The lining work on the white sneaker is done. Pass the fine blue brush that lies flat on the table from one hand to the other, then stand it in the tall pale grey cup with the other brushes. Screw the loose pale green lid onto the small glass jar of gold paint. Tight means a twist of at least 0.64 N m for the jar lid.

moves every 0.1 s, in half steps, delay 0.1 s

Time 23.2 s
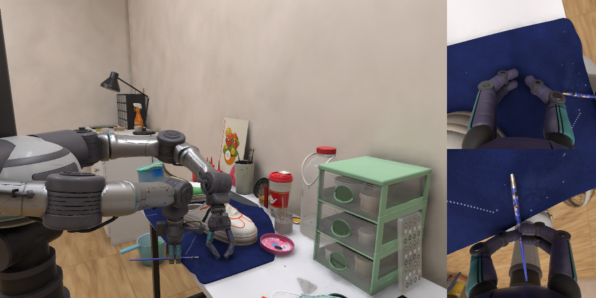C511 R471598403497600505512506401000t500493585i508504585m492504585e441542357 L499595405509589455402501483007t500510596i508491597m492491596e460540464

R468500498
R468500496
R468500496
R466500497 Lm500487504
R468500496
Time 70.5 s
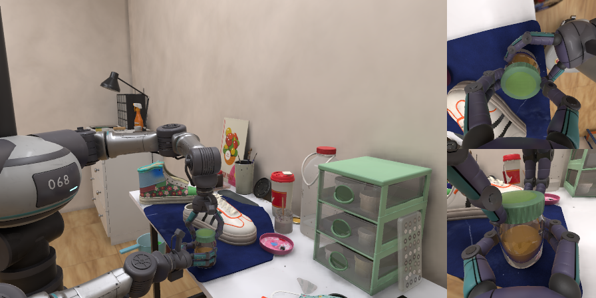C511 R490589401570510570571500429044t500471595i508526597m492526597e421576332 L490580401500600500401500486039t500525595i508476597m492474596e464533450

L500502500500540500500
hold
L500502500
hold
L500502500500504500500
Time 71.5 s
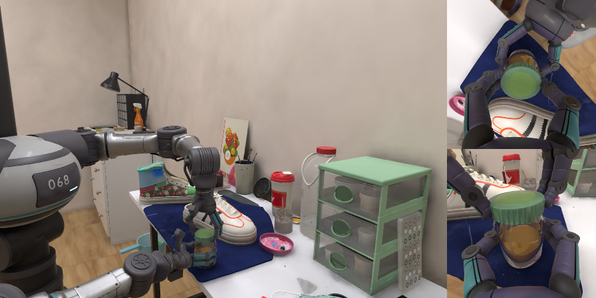C511 R490589401571510570570500429044t500471596i508526597m492526596e421577332 L489580401500600500410500545039t500526595i508476597m492474596e464534450

hold
hold
L500502500500516500500
L498502500500528500500
L500502500502522500500
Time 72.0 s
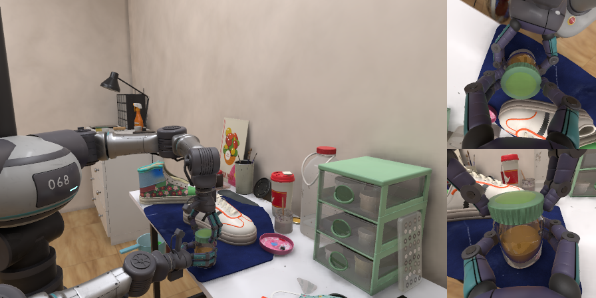C511 R490589401572510569569500428043t500471596i508525597m492525596e421577332 L489580401500600499421501561039t500526595i508476597m492474596e464534451

hold
hold
L502502502500504500500
hold
L502504502500508500500
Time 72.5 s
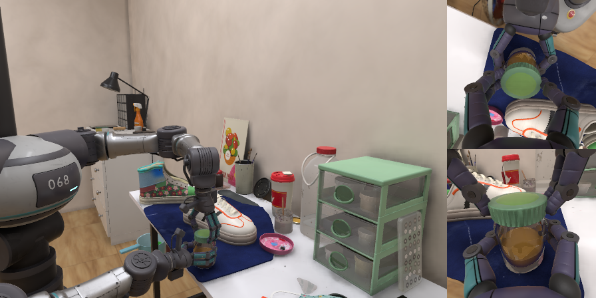C511 R490589402571510569570500428041t500473596i508525596m492525596e421577332 L489579400500600500426500567039t500526595i508476597m492474596e464534450

L500504502500534500500
L500502504500556500500
L502504504502544500500
L502504504
R496500496500494500500
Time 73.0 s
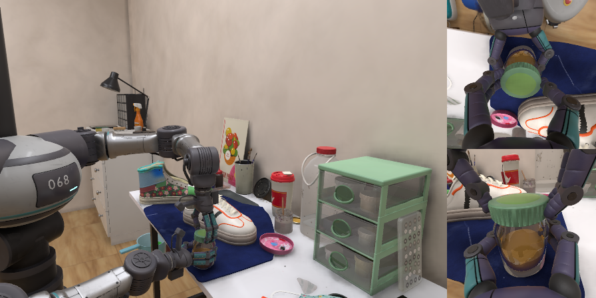C511 R490589402572510569569500428040t500474596i508525596m492525596e421577332 L489579400500600499445501584040t500526595i508476597m492474596e464534451

hold
Rt500528489i500474492m500475493 Lt500471489i500526491m500526492
Rt500510498i500490499m500491499 Lt500489499i500510499m500510499
Rt500499500i500500501m500500501 Lt500501500i500500501m500500501
Lm500499500
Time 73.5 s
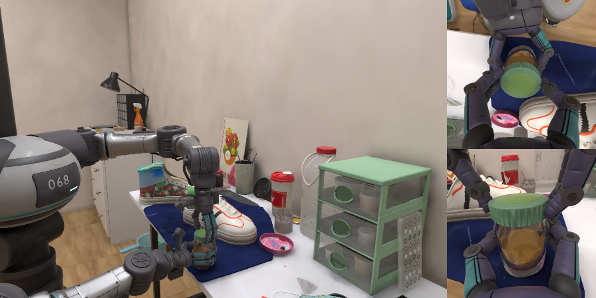C511 R490589402572510569569500428041t500474596i508525596m492525596e421577332 L489579400500600499446501584041t500526595i508475597m492474596e464534451

Rt500499500i500501500m500501500 Li500501500
Lt500501500i500501500m500499500
Rt500498500i500503499m500502499 Lt500502500i500499499m500497500
Rt500494500i500506500m500506500 Lt500507500i500495499m500494500
Rt500490500i500509500m500509500 Lt500509501i500490499m500491500
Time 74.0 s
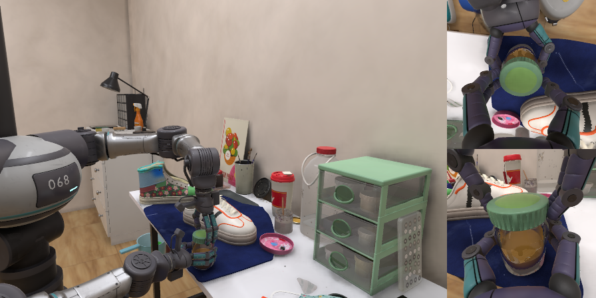C511 R490589401570510570571500429045t500471596i508527597m492527596e421576332 L489580401500600500448500585046t500529595i508471597m492472597e464534451

Rt500488500i500511500m500512501 Lt500511501i500488500m500489500
Ri500510500 Li500492500m500492500
Rm500506500
Rt500499500
hold
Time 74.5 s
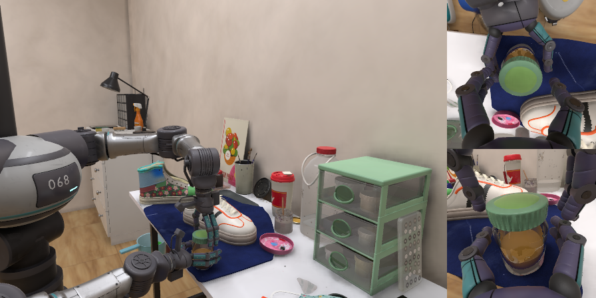C511 R490589401570510571571500430071t500458596i508540597m492540597e421576331 L489580401500600500448500585069t500540596i508460597m492460597e464534451

hold
hold
hold
hold
hold
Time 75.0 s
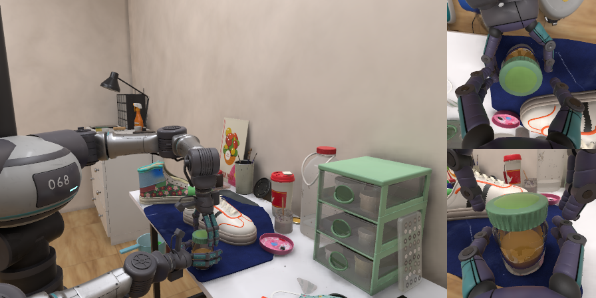C511 R490589401570510571571500430072t500458596i508541597m492541597e421576332 L489580401500600500448500585070t500541596i508460597m492460597e464534451

hold
R498500498 L498500500500498500500
R487498487 L500500500500486500500
R472494474 L500498500500470500500
R459492461 L500498498500456500500
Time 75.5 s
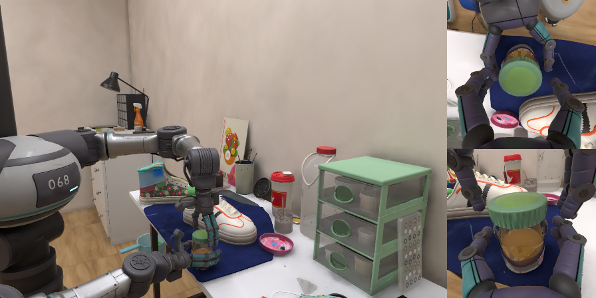C511 R489589400570510571571500430072t500458596i508541597m492541597e420576330 L489580401500600500444500583070t500541596i508460597m492460597e464534451

R450488454498500502500 L500498500500446500500
R450472454491504511500 L502498500500440500500
R455456457483506519500 L502498500500438500500
R461450463480508524500 L502498500500440500500
R466450469478508526500 L500498500500440500500
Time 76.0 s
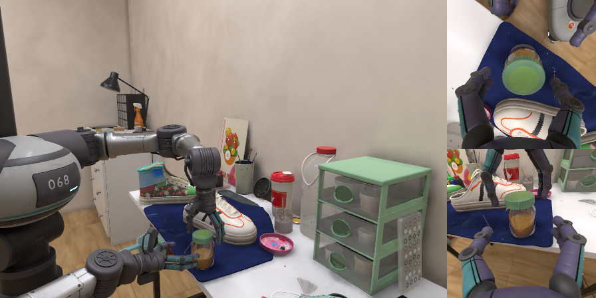C511 R477583389571520568569500428072t500458596i508541597m492541597e416566313 L489580401500600500412500547070t500541596i508460597m492460597e464533450

R472456474480508522500 L500498500500440500500
R478466480483506517500 L502498500500440500500e500506500
R487480489 L502498500500440500500
R496492496498502504500 L502498500498440498500
L500500500492442495500
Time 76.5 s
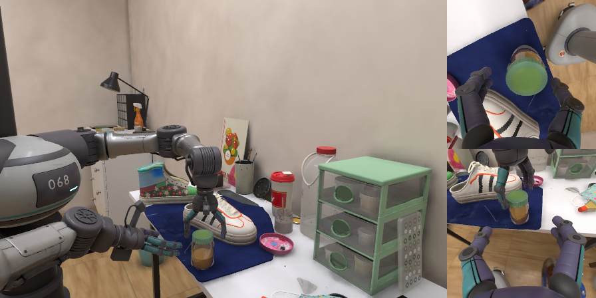C511 R470573382569542559565500424072t500458596i508541597m492541597e419545306 L490579401500600500400500493070t500541596i508460597m492460597e464534450

R500500502 L498504502483446491500
L498510502473454482500
L498514504464464475500
L496518504460470469500
L496518504457474467500
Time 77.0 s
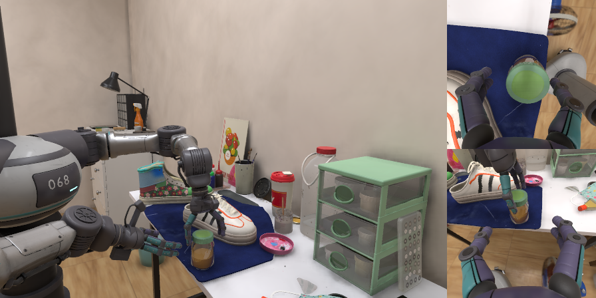C511 R470573382569542558564501423072t500458596i508541597m492541597e419545307 L490581401515597483414505449070t500541596i508460597m492460597e462535459

L496518502455476467500
L494520502455476467500e472546550
L494520502457474465500
L496518502457476465500
L498514502464480471500
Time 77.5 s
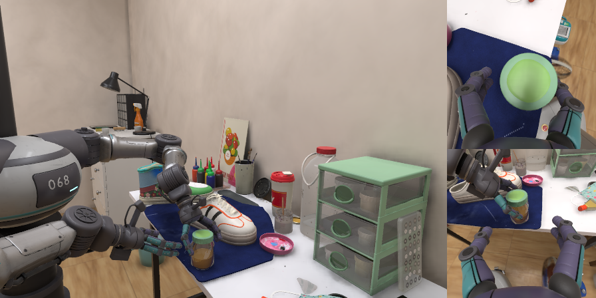C511 R470573382569542558564501423072t500458596i508541597m492541597e419545307 L489586401551574456430505428070t500541596i508460597m492460597e455545473

L498512502472484478500
L500506500483490487500
hold
hold
hold
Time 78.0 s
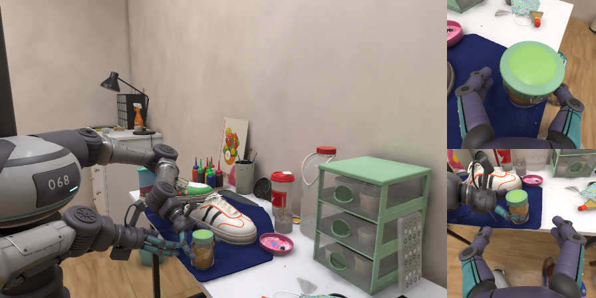C511 R470573382569542558564500423072t500458596i508541597m492541597e419545307 L489588401567554449440500420070t500541596i508460597m492460597e451553477

L498500498t500496500i500504500m500503500
L496500496t500494500i500506500m500505500
hold
Li500506500m500505500
Li500506500m500505500
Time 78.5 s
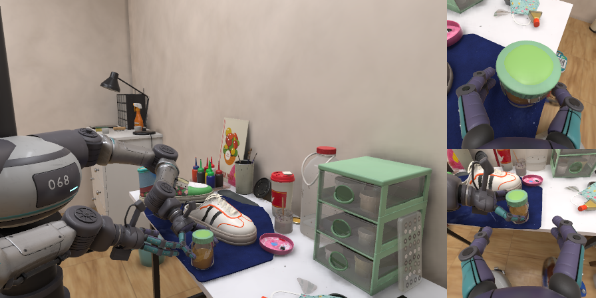C511 R470573382569542558564501423072t500458596i508541597m492541597e419545307 L489589401567554450440500420061t500536596i508464597m492464597e451553476

Lt500499500i500506500m500505500
Lt500498500i500506500m500505500
Lt500497500i500505500m500505500
Lt500496500i500505500m500505500
L500496500t500496500i500505500m500505500
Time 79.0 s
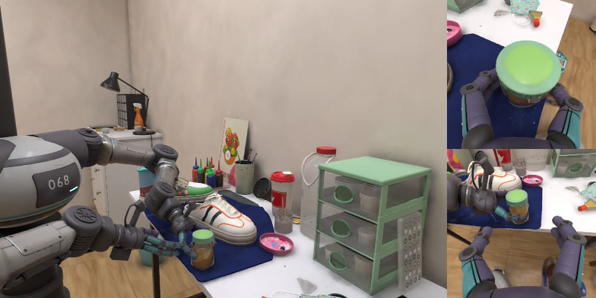C511 R470573382569542558564500423072t500458596i508541597m492541597e419545307 L489589401567554450440500420051t500534596i508472597m492470597e451553476

L500480500t500501500i500505500m500505500
L500460502i500500501m500505500
L505436510500498500500i500499500m500505500
L512418521500494500500t500496500i500501500m500501500
L521412537500490500500t500487500i500508499m500506499
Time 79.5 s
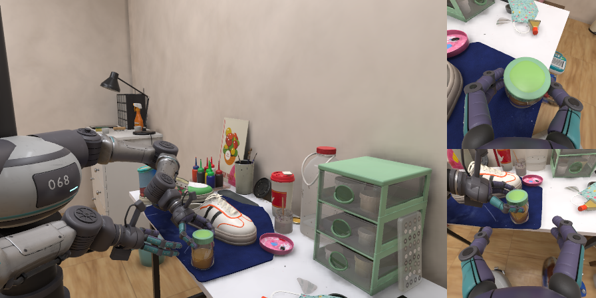C511 R470573382569542558564501423072t500458596i508541597m492541597e419545307 L489581402567555450440500420047t500534596i508475597m492476597e451549477

L528414548500486500500t500479497i500515497m500512497e480462532
L531420562500482500500t500476494i500518495m500517495
L534432574500480500500t500502500i500499500m500500501
L537454585500476500500t500507502i500497502m500498502
L539474593500474500500t500506503i500498503m500499503
